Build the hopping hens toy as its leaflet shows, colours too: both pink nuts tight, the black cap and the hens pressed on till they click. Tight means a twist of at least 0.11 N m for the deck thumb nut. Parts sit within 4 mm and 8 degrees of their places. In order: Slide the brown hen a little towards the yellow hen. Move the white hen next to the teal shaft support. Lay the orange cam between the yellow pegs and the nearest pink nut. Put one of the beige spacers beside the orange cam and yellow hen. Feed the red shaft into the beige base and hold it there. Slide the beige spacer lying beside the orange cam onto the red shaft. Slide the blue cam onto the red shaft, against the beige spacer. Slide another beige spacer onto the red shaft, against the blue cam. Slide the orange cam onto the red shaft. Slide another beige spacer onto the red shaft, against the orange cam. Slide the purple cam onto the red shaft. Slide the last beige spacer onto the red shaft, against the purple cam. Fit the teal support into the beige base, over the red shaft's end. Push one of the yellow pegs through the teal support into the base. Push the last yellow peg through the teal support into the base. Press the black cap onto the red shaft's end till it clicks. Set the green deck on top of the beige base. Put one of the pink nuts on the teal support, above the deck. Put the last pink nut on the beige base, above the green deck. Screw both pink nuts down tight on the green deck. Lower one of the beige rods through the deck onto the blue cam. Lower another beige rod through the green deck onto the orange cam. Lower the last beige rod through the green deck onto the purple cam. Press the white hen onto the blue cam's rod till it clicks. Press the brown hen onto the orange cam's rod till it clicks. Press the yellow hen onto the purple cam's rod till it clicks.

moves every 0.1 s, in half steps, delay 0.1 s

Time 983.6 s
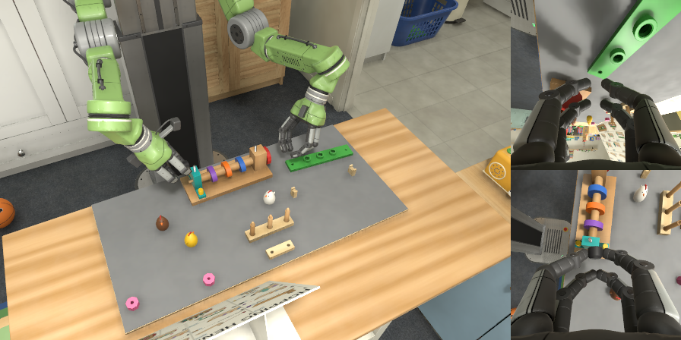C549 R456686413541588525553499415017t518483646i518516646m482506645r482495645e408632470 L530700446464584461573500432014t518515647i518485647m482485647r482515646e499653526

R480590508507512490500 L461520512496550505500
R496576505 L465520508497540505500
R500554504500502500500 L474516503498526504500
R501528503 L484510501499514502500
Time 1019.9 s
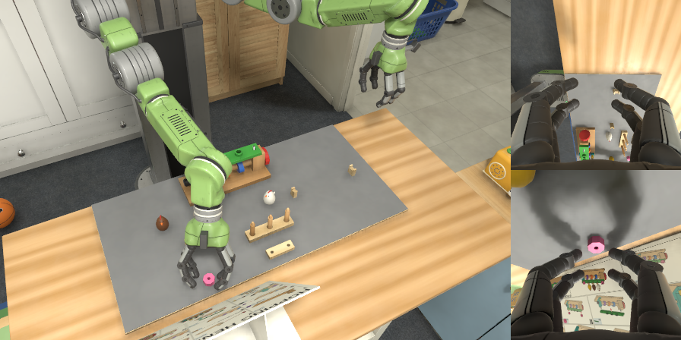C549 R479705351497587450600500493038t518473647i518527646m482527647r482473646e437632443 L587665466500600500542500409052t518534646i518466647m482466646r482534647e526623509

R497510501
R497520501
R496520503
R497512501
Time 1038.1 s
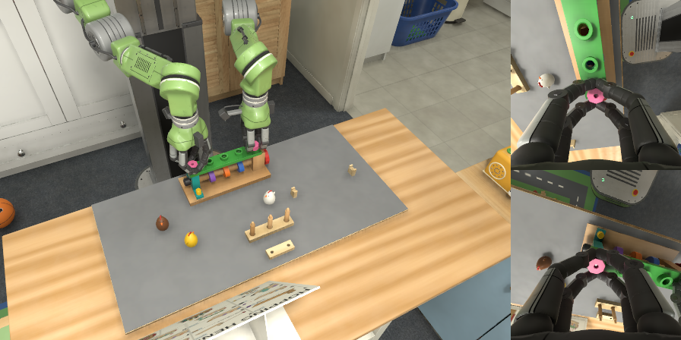C549 R465689421500600500578500562000t519495647i518506647m482506646r482495647e414633478 L504689440500600500483500599000t519505646i518494647m482495647r482506647e492638515

R499498502500608500500 L499498502500610500500
R499498502500610500500 L499498502500608500500
R499498502500610500500 L499498502500608500500
R499498502500610500500 L499498502500608500500
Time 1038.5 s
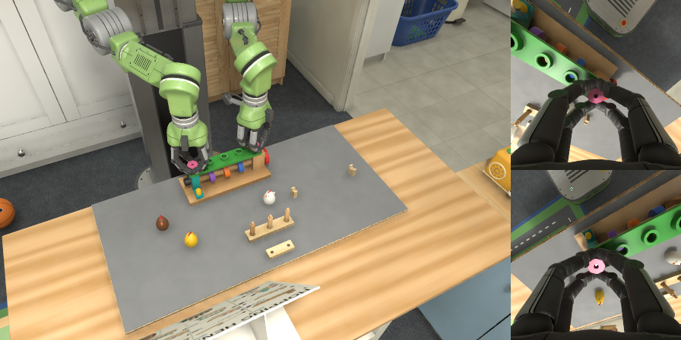C549 R465689421500600500599500489000t519495647i518506647m482506646r482495647e413629478 L504689440500600500558500581000t519505646i518494647m482495647r482506647e492641515

R499498502500608500500 L499498502500610500500
R499498502500608500500e501488498 L499498502500610500500e503534490
R498498504500610500500 L499498502500610500500
R499498502498610499500 L499498502500608500500
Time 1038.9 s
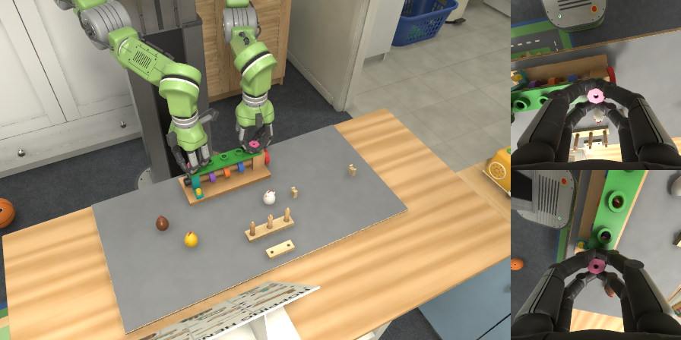C549 R465689421500600500563500422000t519495647i518506647m482506646r482495647e413626478 L504689440500600500599500516000t519505646i518494647m482495647r482506647e493646514

R499498502498608499500 L499498502500608500500e502502496
R499498502500608500500 L499498502500608500500
R499498502500606500500 L499498502500606500500
R499500502500604500500 L499498502500602500500
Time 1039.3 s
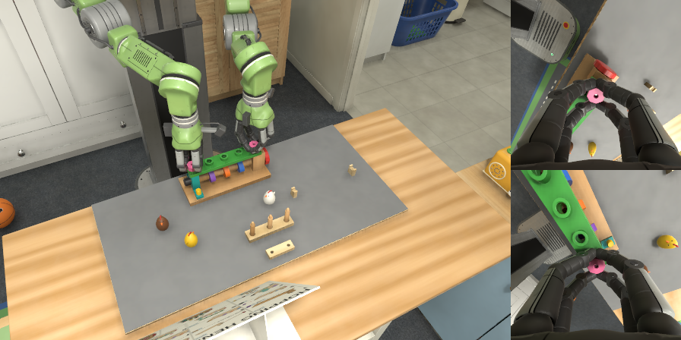C549 R465689421500600500489500401000t519495647i518506647m482506646r482495647e413625478 L504689440500600500581500442000t519506646i518494647m482495647r482506647e493648513

R499498502500582500500e504564497 L499498502500582500500e499492502
R499498502500546500500 L499498502500546500500
R498498504498518499500 L498498504500518500500
Rt499509496i500487494m500489495r500511495 L499498502t499493497i500512495m500511495r500488495
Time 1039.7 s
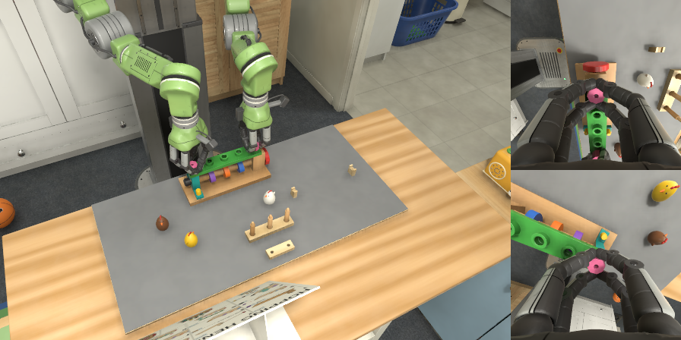C549 R465689421500600500438500422000t519495647i518506647m482506646r482495647e413633478 L504689440500600500537500407000t519506646i518494647m482495647r482506647e493648513

R499498502t499507497i500489495m500491496r500509496
hold
Lt500493497
R499498502
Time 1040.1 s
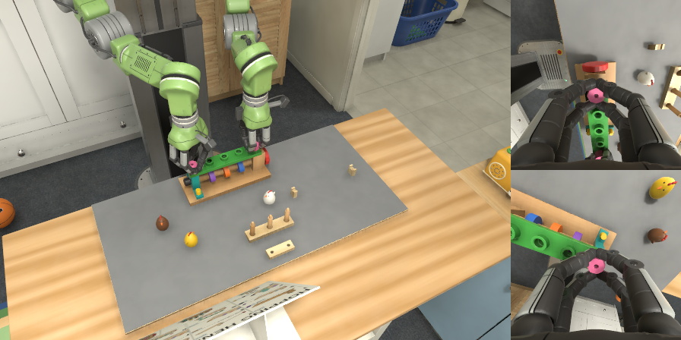C549 R465689421500600500436500423000t519495647i518506647m482507646r482495647e413633478 L504689440500600500536500407000t519506647i518494647m482495647r482506647e493648513

hold
hold
Rt500505497i500492496m500493497r500506497 Lt500496497i500509495m500508496r500491495
Rt500498499i500500498m500501499r500498499 Lt500502499i500500498m500499498r500500498
Rt500491499i500508499m500508500r500491500 Lt499509500i500492499m500491499r500508499
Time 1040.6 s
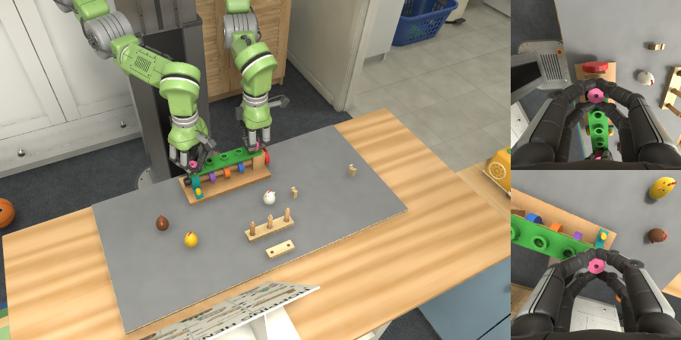C549 R465689421500600500436500423000t519494647i518506647m482507646r482494647e413633478 L504689440500600500536500407000t519506646i518494647m482494647r482506647e493648513

Rt500490500i500510500m500509500r500490500 Lt499509501i500490500m500490500r500509500
Rm500509500r500491500 Li500489501m500491501r500509501
Rm500504500r500495500 Lt500503500i500494500r500505500
Rr500498500 Li500498500m500498500r500502500
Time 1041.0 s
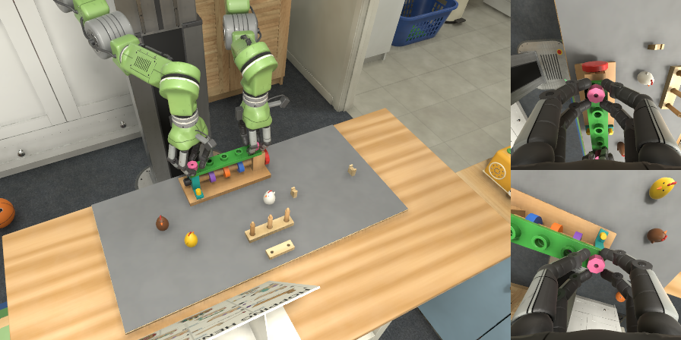C549 R465689421500600500436500423015t519484647i518515647m482516646r482485646e413633478 L504689440500600500536500407015t518515647i518484647m482485646r482515647e493648513

hold
R499494502 L498494504i500501500
R499488502 L498486504
R498484504500470500500 L498484504500470500500
R498484504500426500500 L498486504500426500500
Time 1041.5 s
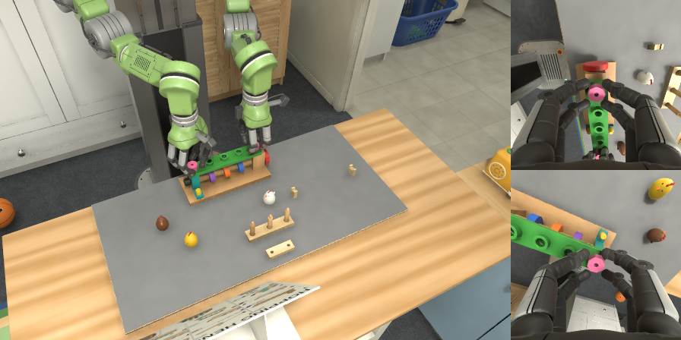C549 R465688421500600500436500423017t519484647i518516647m482516646r482484646e413632478 L504688440500600500536500407017t518516647i518484647m482484646r482516647e493648513

R499488502500398500500e504514495 L498490504500400500500
R499494502500392500500e505520494 L499492502501392498500
R498498499499392502500 L500496500500390500500
R500498500500392500500 L500498500500390500500
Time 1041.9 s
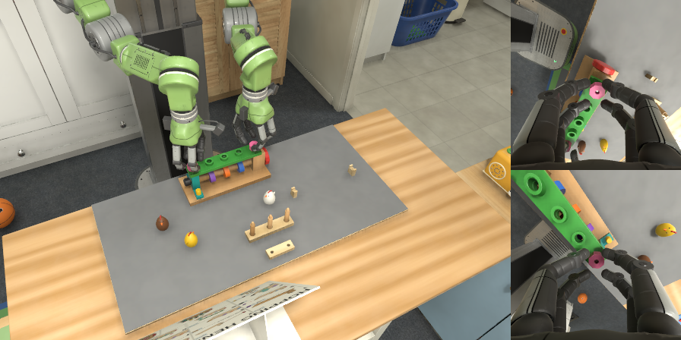C549 R465686421500600500493500400017t519484647i518516647m482516646r482484646e414635478 L504686441500600500584500445016t518516647i518484647m482484646r482516647e493643514

R499500502500390500500 L499500502500392500500
R499498502500390500500 L499500502500392500500
R498498504500390500500e505520494 L499498502500392500500
R499500502500392500500 L499498502500392500500
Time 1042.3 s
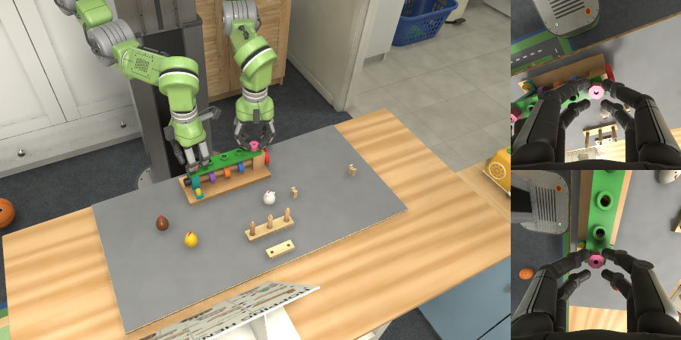C549 R465686421500600500566500425017t519484647i518516647m482516646r482484646e414638477 L504686440500600500598500520016t518516647i518484647m482484646r482516647e492639515

R499500502500392500500 L499498502500390500500
R499498502500392500500 L499498502500390500500
R499498502500390500500 L499498502500390500500
R499500502500390500500e504506497 L499500502498392499500e499490502
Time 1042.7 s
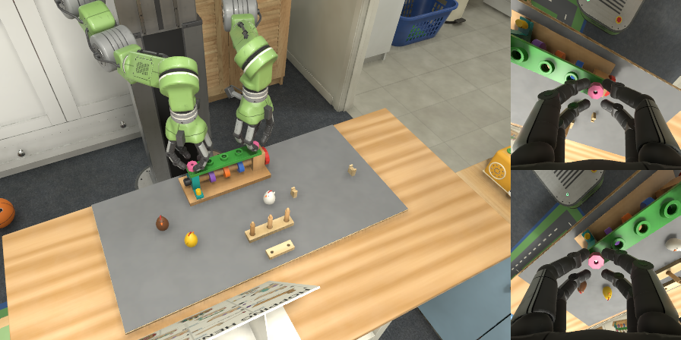C549 R465686421501600500600499493017t519484647i518516647m482516646r482484646e415641477 L504685440500600501554500584016t518516647i518484647m482484646r482516647e492634515

R499500502500390500500 L499500502498392499500
R499498502499392502500e502502496 L498500504500392500500e500494500
R499498502500392500500e503498499 L499498502500392500500e501498498
R499498502500392500500e501494498 L499498502500390500500e501502498
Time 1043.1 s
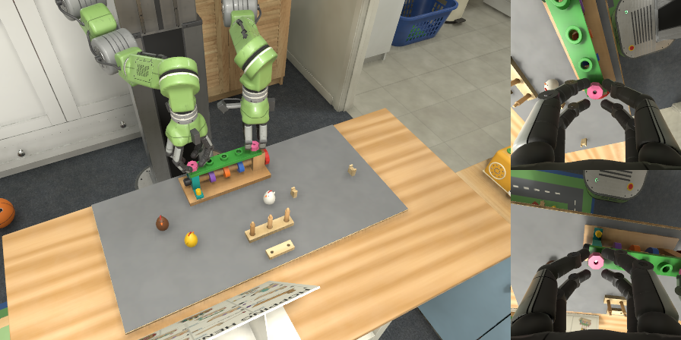C549 R465686421500600500575500566017t519484647i518516647m482516646r482484646e415643476 L504686440500600500480500598016t518516647i518484647m482484646r482516647e492632516

R499500502500392500500e500494500 L499498502500390500500e501504498
R499500502498392499500 L499498502500392500500
R499500502498390499500e500506500 L499498502500392500500e500502500
R499498502500390500500 L499500502500390500500
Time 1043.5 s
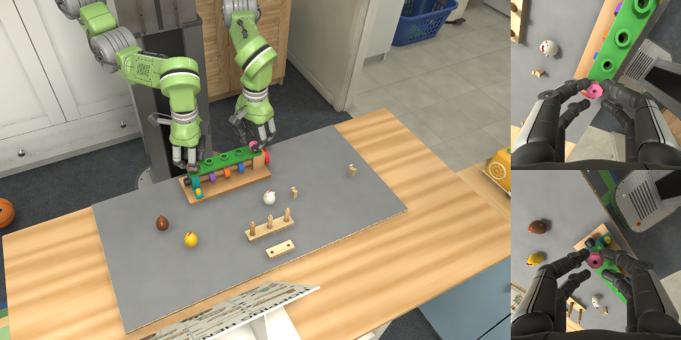C549 R465686421500600500507500600017t519484647i518516647m482516646r482484646e415642476 L504685440500600500416499555016t518516647i518484647m482484646r482516647e492632516

R499500502500390500500e504502497 L499500502500390500500e500506500
R499502502500392500500 L499502502500392500500
R499510502500422500500 L499508502501422498500
R499512502500464500500 L499512502501464498500
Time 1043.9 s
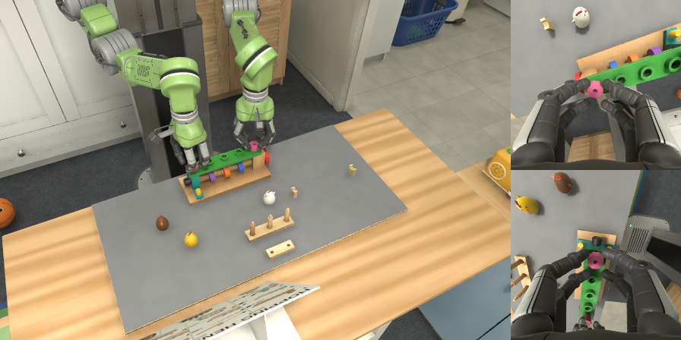C549 R465686421500600500434499576017t519484647i518516647m482516646r482484646e415644476 L504686440499600500402499480016t518516647i518484647m482484646r482516647e492632516

R499512502 L499514502
R499510502 L499512502
R499506502
R499502502
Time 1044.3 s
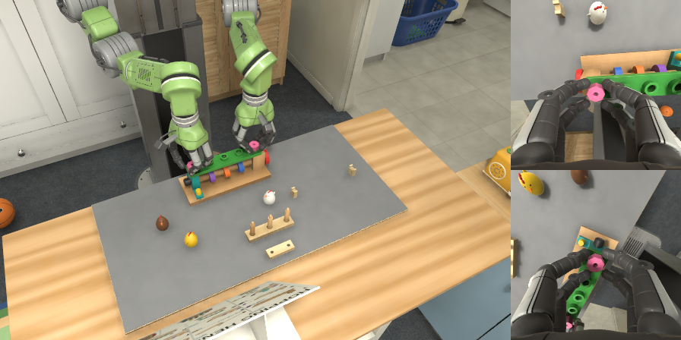C549 R465689421499600501423499564017t519484647i518516647m482516646r482484646e415645476 L504689440500600501407500464016t518516647i518484647m482484646r482516647e492632516

L499500502
hold
hold
Rt500502500i500498500 Lt500499500i500501500m500501500r500499500
R499498502498500499500t500506500i500494500m500496501r500504501 Lt500495500i500505500m500504500r500495500
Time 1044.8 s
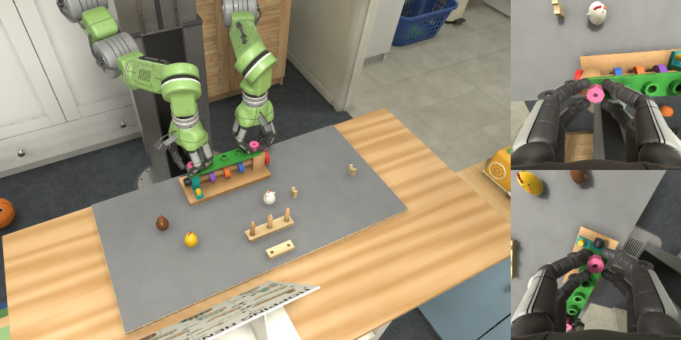C549 R465689421499600500423499564017t519484647i518516647m482516646r482484646e415646476 L504689440500600500406500465016t518516647i518484647m482484646r482516647e492633516

Rr500504501 L499498502498500499500
R499500502500508500500t500506500i500494500m500495500r500505500 L499498502498506499500t500495500i500505500m500505500r500495500
R499500502500544500500t500506500i500494500m500494500r500507500 L499498502500544500500t500495500i500505500m500505500r500495500
R499498502500582500500t500506500i500494500m500494500r500507500 L499500502500584500500t500495500i500505500m500505500r500495500
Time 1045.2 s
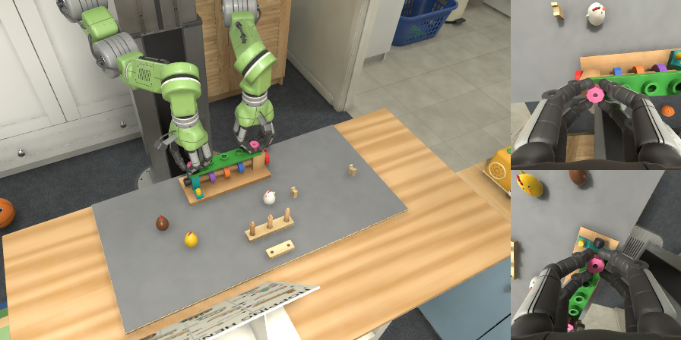C549 R465689421500600500427500568004t519491647i518510647m482512647r482488647e415646476 L504689440500600500405500469007t518511647i518489647m482488646r482511647e492633517

R499498502500604500500t500501500i500494500m500494500r500506500 L499500502500604500500t500495500i500501500m500505500r500495500
R499498502500608500500t500502499i500496499m500497499r500503499 L498500504500608500500t500496500m500505500r500495500
R498500504500610500500t500506497i500492496m500493496r500508496 L498500504500610500500t500498499i500503499m500502499r500498499
R499500502500610500500t500510495i500489493m500489494r500512493 L499500502500610500500t500496497i500510496m500506496r500493496
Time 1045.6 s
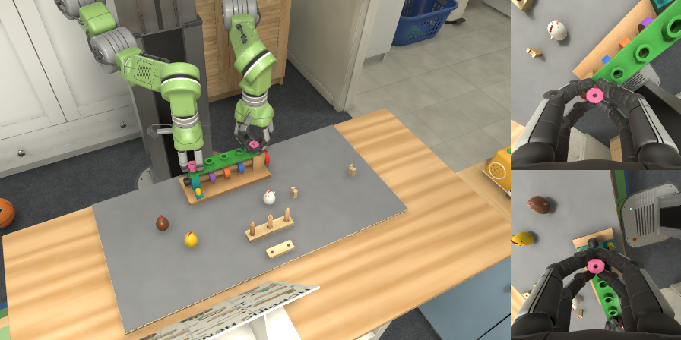C549 R465689421500600500491500600000t519492647i518507648m482509647r482491648e415642477 L504689440500600500409500541002t519506647i518489647m482492647r482507647e492635516

R499498502498610499500t499511495i500487493m500487494r500514493 L500500500500610500500t500493496i500515494m500511494r500489494
R500496500498608499500m500489495r500510495 L500498500500608500500t499491496i500516493m500513494r500487494
R499498502500608500500m500488495r500511495 L499496502500608500500
R497498501500608500500 L499496502500608500500
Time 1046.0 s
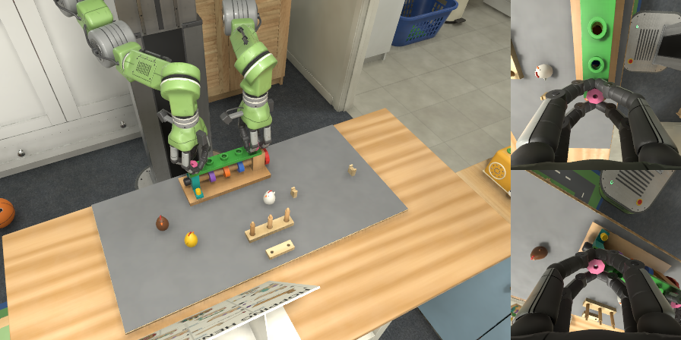C549 R465689421500600500564500577000t519494646i518506646m482507646r482495646e414638478 L504689440500600500464500593000t519504645i518493646m482494645r482505646e492638516

R499498502500610500500 L499498502500610500500
R499498502500610500500 L499498502500610500500
R498498504500610500500i500487494 L499498502500610500500
R499498502500608500500 L497498501500610500500
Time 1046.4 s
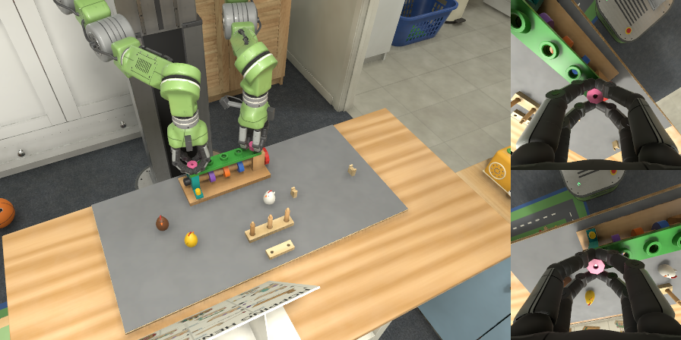C549 R465689421500600500600500508000t519494646i518506646m482506646r482495646e414634478 L504689440500600500541500591000t519504646i518493646m482494645r482506646e493641515

R499498502500608500500 L497498501500608500500
R499498502498610499500m500488494 L496498503500608500500
R499498502498610499500 L498498504500608500500
R498498504500608500500 L499498502500610500500
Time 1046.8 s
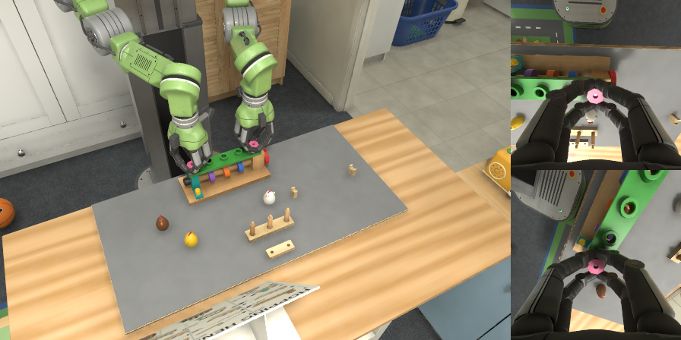C549 R465689421500600500576500435000t519494646i518506646m482506646r482495646e413630478 L504689440500600500594500535000t519504646i518493646m482494645r482506646e493644515

R498498504500608500500 L499498502501610498500
R499498502500608500500 L499496502500608500500
R499498502498610499500 L499498502500608500500
R499498502498610499500 L499498502500608500500
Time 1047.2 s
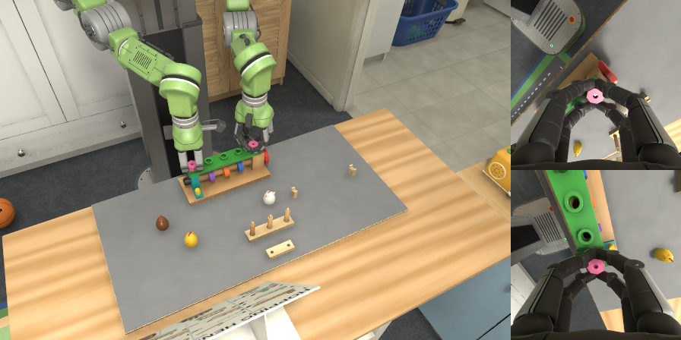C549 R465689421500600501509501400000t519494647i518506646m482506646r482495646e413626478 L504689440500600500591500459000t519504646i518493646m482494645r482506646e493647514

R499498502500604500500 L499496502498606499500
R499498502500594500500 L499498502500596500500e501504498
R499498502500564500500 L499498502500564500500
R499498502500532500500 L499498502500530500500
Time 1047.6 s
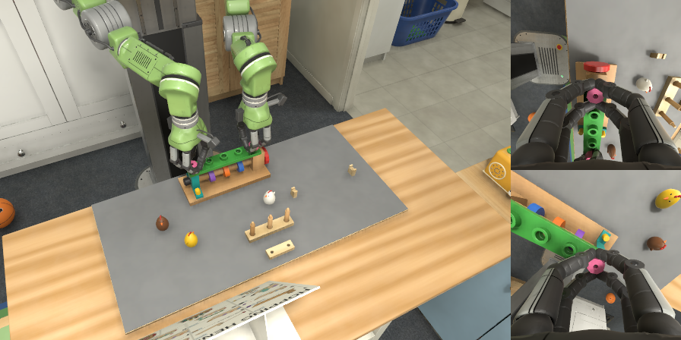C549 R465689421500600500442500419000t519494646i518506646m482506646r482495646e413626478 L504689440500600500542500409000t519504646i518493646m482494645r482506646e493649513

Rt500508497i500489495m500490496r500510496
Rt500507497i500491496m500492497r500508497e500550500 L499496502500502500500
hold
Ri500490496
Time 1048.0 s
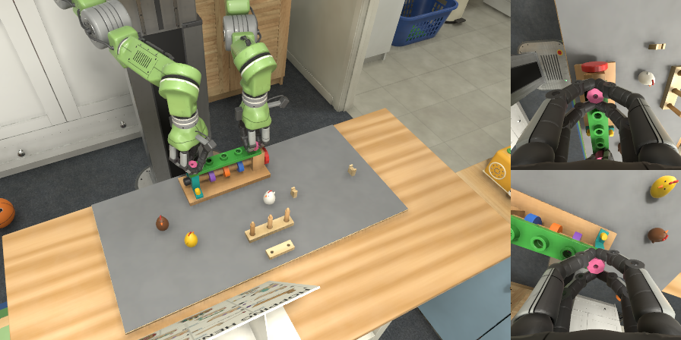C549 R465689421500600500436500423000t519494647i518506646m482507646r482494646e413625478 L504689440500600500535500406000t519504646i518493646m482494645r482506646e493649513

hold
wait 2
Re500552500 L499496502
Re500552500
Re500552500
